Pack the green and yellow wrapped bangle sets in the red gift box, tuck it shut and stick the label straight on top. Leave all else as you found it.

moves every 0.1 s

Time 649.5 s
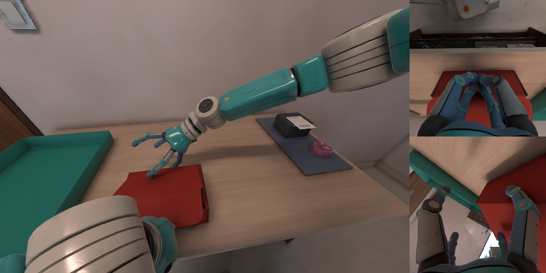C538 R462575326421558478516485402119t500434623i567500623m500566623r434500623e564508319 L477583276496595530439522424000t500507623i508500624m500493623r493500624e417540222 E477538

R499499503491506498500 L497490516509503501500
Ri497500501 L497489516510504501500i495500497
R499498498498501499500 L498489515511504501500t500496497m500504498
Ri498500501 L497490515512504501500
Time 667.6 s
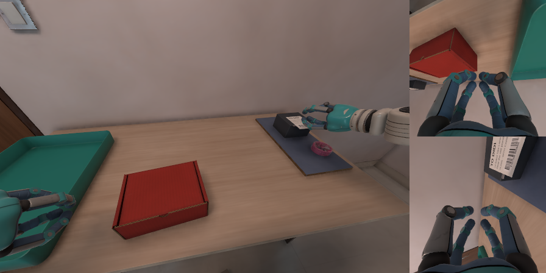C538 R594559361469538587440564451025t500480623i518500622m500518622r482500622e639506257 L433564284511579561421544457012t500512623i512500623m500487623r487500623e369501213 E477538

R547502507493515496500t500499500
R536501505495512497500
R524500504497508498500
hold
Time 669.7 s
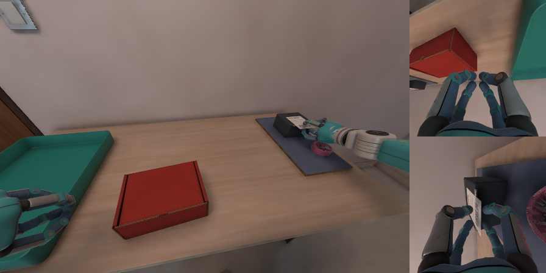C538 R612582376487535593433566466028t500479623i521500623m500521623r479500623e615533260 L433564284511579561421544457012t500512623i512500623m500487623r487500623e369501213 E477538

hold
hold
Rt500504500i496500500m500496500r504500500
R500499500i495500500r505500500
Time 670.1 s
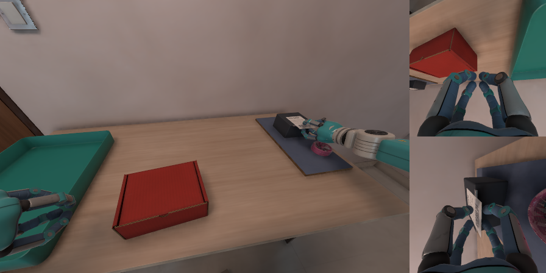C538 R612582377487535593434566466025t500481623i520500623m500519623r481500623e615533261 L433564284511579561421544457012t500512623i512500623m500487623r487500623e369501213 E477538

Rt500505500m500495500r505500500
Rt500505500i495500500m500495500r505500500
Rt500504500i495500500m500495500r505500500
Rt500505500i495500500m500495500r505500500
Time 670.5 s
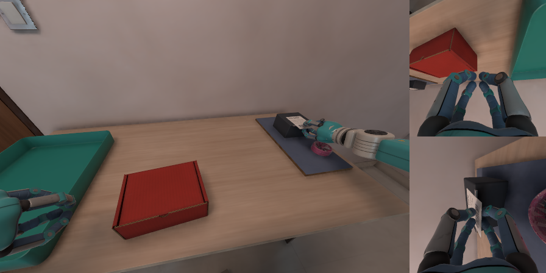C538 R612582377487535593433566466014t500487623i514500623m500514623r486500623e615533261 L433564284511579561421544457012t500512623i512500623m500487623r487500623e369501213 E477538

Rt500505500i495500500m500495500r505500500
Rt500505500i495500500m500495500r506500500
Rt500505500i495500500m500495500r506500500
Rt500505500i494500500m500494500r506500500
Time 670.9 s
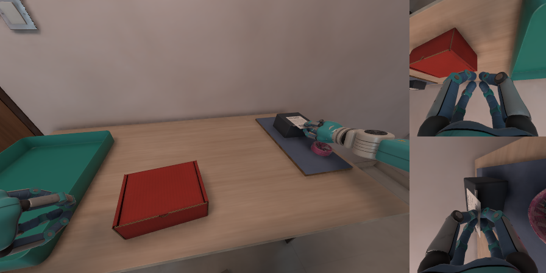C538 R612582377487535593433566466004t500492624i509500624m500510624r491500624e615533261 L433564284511579561421544457012t500512623i512500623m500487623r487500623e369501213 E477538

Rt500500499i494500500m500499500
Rt500503497i494500496m500494496r506500496
Rt500507496i490500493m500489493r511500493
Rt500508496i490500493r512500492
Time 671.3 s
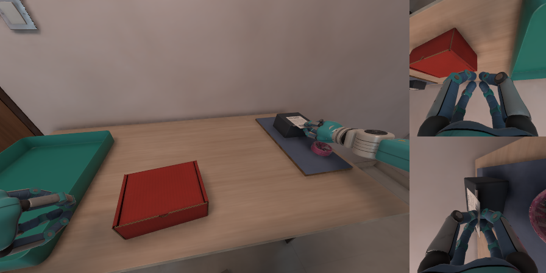C538 R612582377487535593433566466001t500493623i507500623m500508623r492500624e615533261 L433564284511579561421544457012t500512623i512500623m500487623r487500623e369501213 E477538

hold
Rt500506497
hold
hold
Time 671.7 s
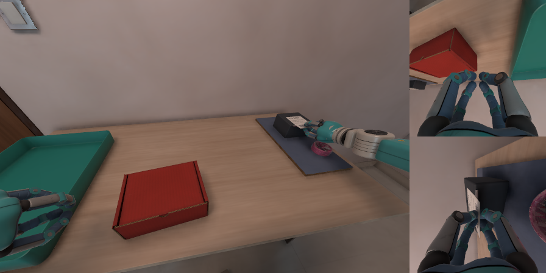C538 R612582377487535593433566466001t500493623i507500623m500508623r492500624e615533261 L433564284511579561421544457012t500512623i512500623m500487623r487500623e369501213 E477538

R500496499
R500492499
R500488499
R500484499
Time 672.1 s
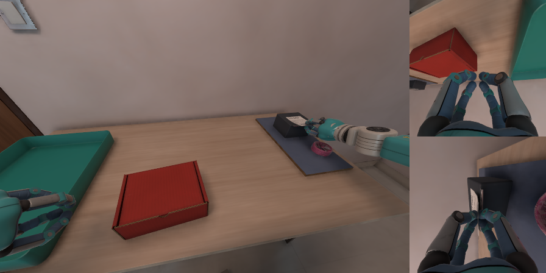C538 R612579377487535593433566466001t500493623i507500623m500507623r493500623e618531261 L433564284511579561421544457012t500512623i512500623m500487623r487500623e369501213 E477538

R500477499
R499471499
R494469497499499500500
R487471493497499500500
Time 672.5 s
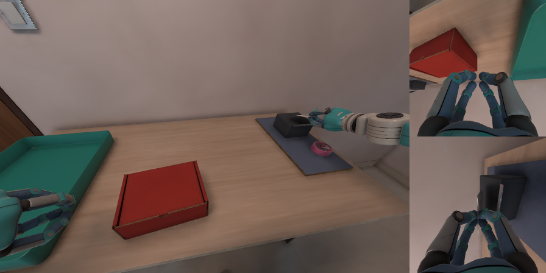C538 R610567376487536592434566465001t500493623i507500623m500507623r493500623e630518263 L433564284511579561421544457012t500512623i512500623m500487623r487500623e369501213 E477538

R473478486493499500500
R460486479489499499500
R455492475487499498500
R454495474487499498500
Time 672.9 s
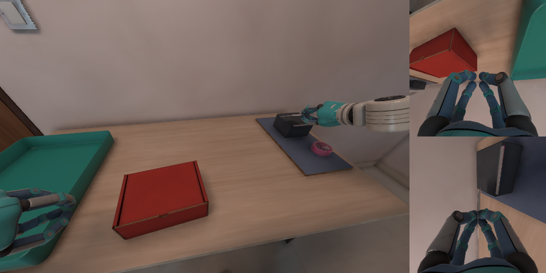C538 R593562367487550585435561454001t500493623i507500623m500507623r493500623e639498272 L433564284511579561421544457012t500512623i512500623m500487623r487500623e369501213 E477538

R454496474487498498500m499492496
R455496474488498498500
R455495474490498498500
R454496475491498499500
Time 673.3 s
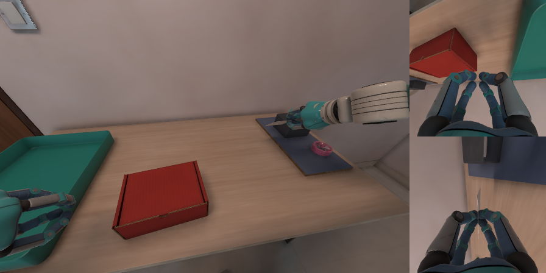C538 R573561355487564576438555443001t500493623i507500623m500508623r493500623e636493281 L433564284511579561421544457012t500512623i512500623m500487623r487500623e369501213 E477538

R453497475492499499500
R453497475493499499500
R454497475494498499500
R455498475495498499500
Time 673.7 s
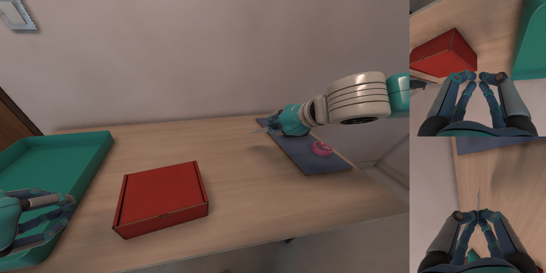C538 R553561344487572569440549437001t500493623i507500623m500508623r493500623e629503288 L433564284511579561421544457012t500512623i512500623m500487623r487500623e369501213 E477538

R455499475
R454499475499499500500
R454500474
R454501474501499500500 L501499500500501500500
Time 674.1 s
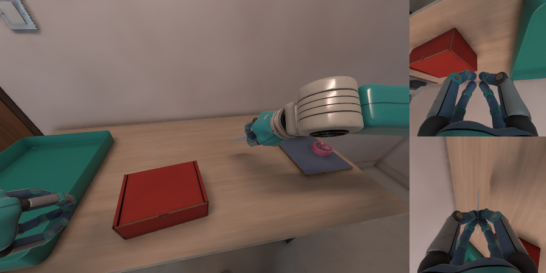C538 R532561333486573567441549435001t500493623i507500623m500508623r493500623e614518291 L433564284511579561421544457012t500512623i512500623m500487623r487500623e369501213 E477538

R455502475503499501500i492499495m499492496r512499493 L504497506499504500500
R455502475504499501500 L509495514498507501500
R455503474505499501500 L514494523497511502500
R454504474506499502500 L519492529496515502500
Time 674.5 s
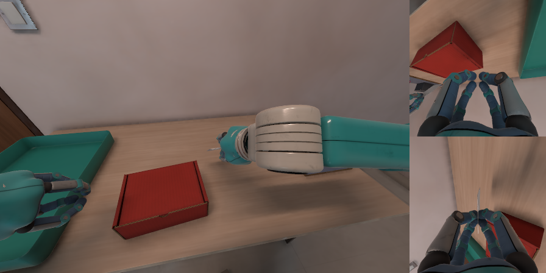C538 R512563322484568572442552437001t500493623i507500623m500508623r493500623e595532290 L438562291517581556415541466012t500512623i512500623m500487623r487500623e370498221 E477538

R455504475507499502500 L520491531496516502500
R454504474508499502500 L520491532496516502500
R455505474509499503500 L520492532496516502500
R455505474510499503500 L520491532496516502500e520474541
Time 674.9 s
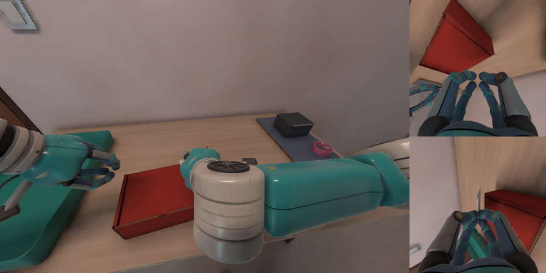C538 R492565311480557580441558444001t500493623i507500623m500508623r493500623e575540285 L447559305527585546408537486012t500512623i512500623m500487623r487500623e376490239 E477538

R455506474510499503500 L521491531495516502500
R456506475510499503500 L520490530496516502500
R464504479508499502500 L516492525497513502500
R475502484506499501500i492499496m499492496r512499493 L512494518498509501500
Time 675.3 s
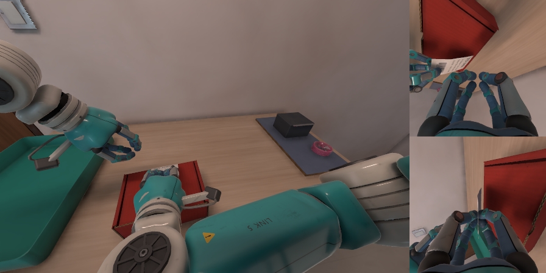C538 R475567302478545586440563451001t500493623i507500623m500508623r493500623e557543278 L455556317533588535406534504012t500512623i512500623m500487623r487500623e386480254 E477538

R487501491503499501500i492499496m499492496r512499493 L507496509499505500500
Ri492499496m499492496r513499493
Ri492499495m499492495r513499492
Ri491499495m499492495r512499492
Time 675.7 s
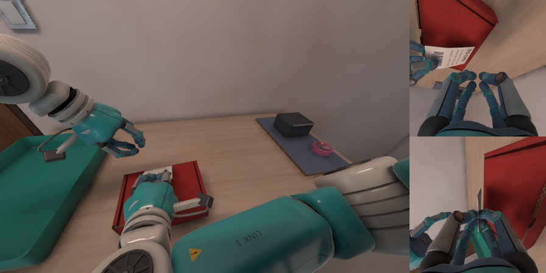C538 R472568301477544587440564452001t500493623i507500623m500507623r493500623e553543276 L456555319534588534406534506012t500512623i512500623m500487623r487500623e388479256 E477538

Ri492499495m499492495r512499492
Ri492499495m499492496r512499492
R501499500i492499496m499492497r512499493
Ri492499496m499492497r512499493
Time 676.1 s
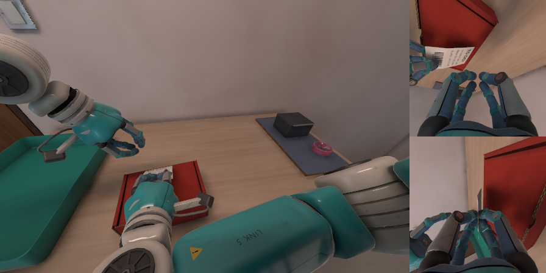C538 R473568301477544587440563452001t500493623i507500623m500508623r493500623e554543276 L456555319534588534406534506012t500512623i512500623m500487623r487500623e388479256 E477538

R501499499i492499496m499492496r512499493
R501499499i492499496m499492496r513499493
Rt500504498i495499498m499495498r509499495
Ri495499498m499496498r509499495
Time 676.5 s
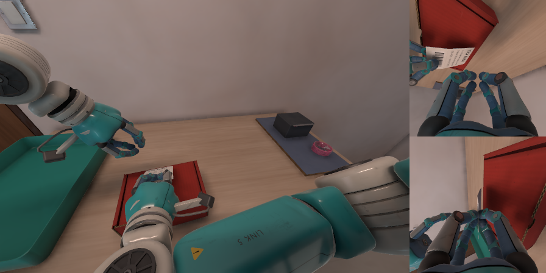C538 R473568301477544587440563452001t500493623i508500623m500508623r493500623e554543276 L456555319534588534406534506012t500512623i512500623m500487623r487500623e388479256 E477538

R501503499i494499497m499495498r509499495 L502502499
R501511498500499500500i494499496m499495497r507500496 L505508498501500499500
R501515496i494499496m499495497 L509517497502500498500
R501514494500499500500i494499497m499495497 L512524496503500497500
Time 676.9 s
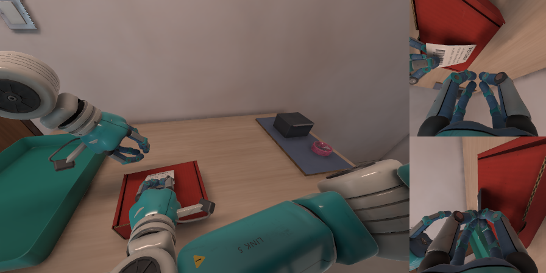C538 R473573300476544587440564451001t500493623i508500623m500508623r493500623e554543275 L459561318536587535407536507012t500512623i512500623m500487623r487500623e389483256 E477538

R502512493t500505497i494499497m499495497 L514528496504499497500
R502511493i494499497m499495497 L515530496504499496500
R501509495t500504498i494499497m499495497 L513527496504500497500
Ri494499497m499495497 L508521496503500498500
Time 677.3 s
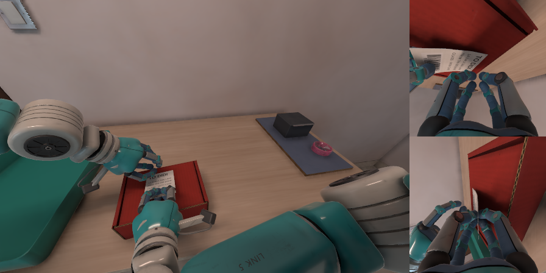C538 R474578298476544587440564451001t500493623i508500623m500508623r493500623e555544273 L464573316540583540409540508012t500512623i512500623m500487623r487500623e393495254 E477538

Ri494499497m499495498 L504516497
Ri494499497m499495498 L502513498
Ri494499497m499495498 L501511499
Ri494499497m499495497 L500509499
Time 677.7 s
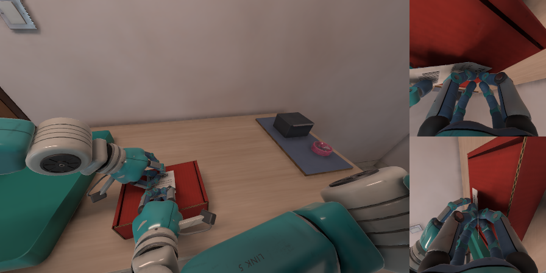C538 R474578298476544586440563451002t500493623i508500623m500508623r493500623e555544273 L465579316540582541409540509011t500511622i512500623m500487623r487500623e395500253 E477538

Rt500505497i494499497m499495497 L500505499
Ri494499497m499495497 L500504498t500503501
Rt500502499i497499499m500497499r504500498
Rt500500501i500500501m500500501r501500500 Lt500505502i503500501
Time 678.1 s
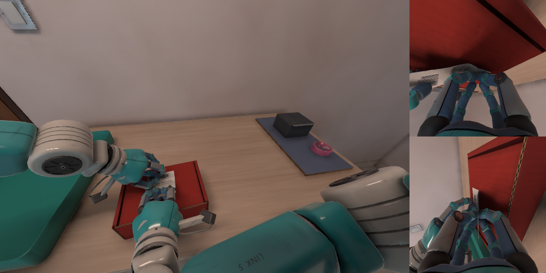C538 R474578298476544586440564451002t500493623i508500623m500508623r493500623e555544273 L465580316540582541409540509009t500509621i510500622m500487623r487500623e395501253 E477538

Rt500498500i502500500m500501500r498500500 Lt500506503i504500502
Rt500497500i503500500m500503500r497500500 Lt500507503
Rt500496499i505500499m500504499r496500499 Lt500508504i505500503
Rt500492500i509500500m500508500r492500500
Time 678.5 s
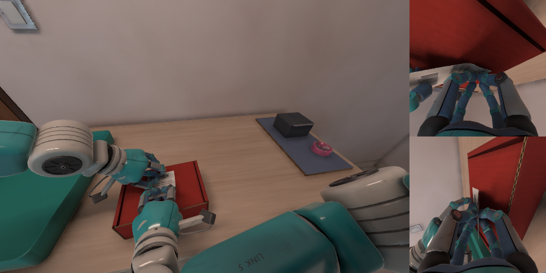C538 R473578298475544586440563451009t500489623i510500623m500511623r489500623e555544273 L465580316540582541409540509009t500509621i510500622m500487623r487500623e395501253 E477538

Rt500492500i511500500m500509500r492500500 Lt500509504i506500503
Ri512500500m500506500 Lt500510505
Ri509500500 Li507500503
R501499499i507500500m500501500 Lt500510505
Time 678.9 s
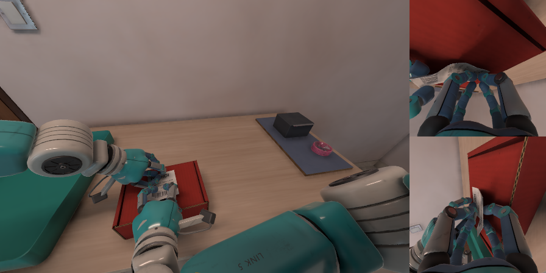C538 R474578298476544586440564451024t500482623i521500623m500519623r483500623e555544273 L465579316540582541409540509010t500510622i511500622m500487623r487500623e395501253 E477538

Ri503500501 Lt500511505i507500503
Ri497500500 Li507500503
Lt500512505i507500503
Ri496500500m500498499 Li508500503
